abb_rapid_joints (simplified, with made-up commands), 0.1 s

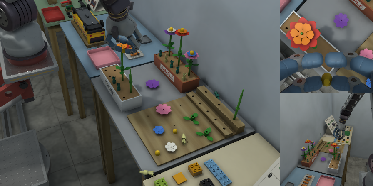R joints 57 17 115 22 54 -24, 596 -334 243, 22 22 -95, 69 -73 -1, 1, tips 18 -11 128, 18 6 127, -18 14 130, -18 -13 130. Torso joints 408. Base. Camera 282 -1105 734, 33 69 -64, 90 -43 0
MoveAbsJ [56.7,16.7,115.1,22.5,54.2,-24.3], v10, fine, tool0;
g_MoveTo 1.1;
Set_thumb [18.2,-10.8,127.5];
Set_index [18.4,6.4,126.6];
Set_middle [-18.4,13.5,129.8];
Set_ring [-18.4,-13.2,129.9];
Set_torso [407.8];
Set_base [0.0,0.0,0.0];

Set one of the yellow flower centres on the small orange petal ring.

MoveAbsJ [52.1,13.3,120.4,24.1,51.7,-22.5], v400, fine, tool0;
g_MoveTo 1.4;
Set_index [18.4,6.1,126.5];
Set_middle [-18.4,6.9,126.0];
Set_ring [-18.4,-6.0,126.1];
